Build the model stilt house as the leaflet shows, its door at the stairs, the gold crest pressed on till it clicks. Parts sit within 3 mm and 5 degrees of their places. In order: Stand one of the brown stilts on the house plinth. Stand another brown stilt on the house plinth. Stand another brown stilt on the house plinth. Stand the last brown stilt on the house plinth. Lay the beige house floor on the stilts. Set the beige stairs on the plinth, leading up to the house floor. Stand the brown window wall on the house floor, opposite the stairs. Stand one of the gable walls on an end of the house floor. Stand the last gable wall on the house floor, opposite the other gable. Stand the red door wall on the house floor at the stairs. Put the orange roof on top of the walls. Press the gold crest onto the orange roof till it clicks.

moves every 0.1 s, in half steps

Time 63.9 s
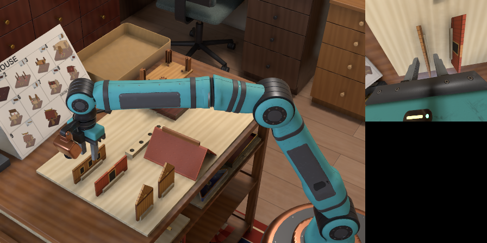C540 R434794553500600500584500446036

R496526505
R498536504
R498540504
R499538503
R499528503
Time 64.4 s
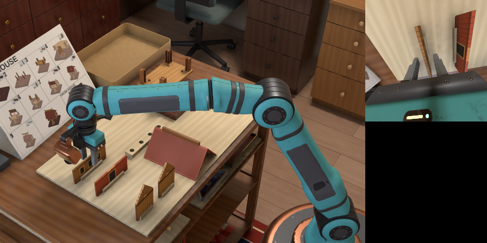C540 R434800554500600500584500445036

R499520503
hold
hold
hold
R498504501500500500464
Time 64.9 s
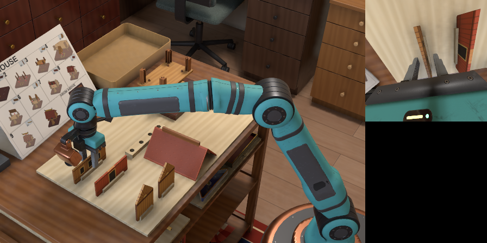C540 R434802554500600500584500445036

hold
hold
R499502503
hold
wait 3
R499486503
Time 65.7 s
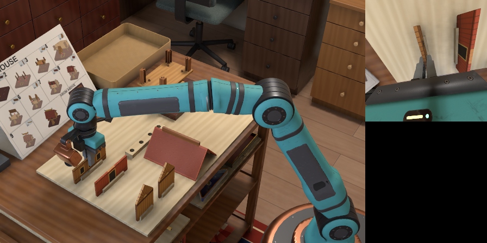C540 R434802554500600500584500445005

R502468506
R508444523
R518430546
R530420578
R542418604
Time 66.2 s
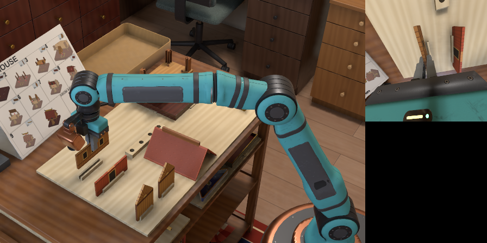C540 R437789561500600500584500445005

R551418625
R554420634
R557420637
R557422637
R557424637
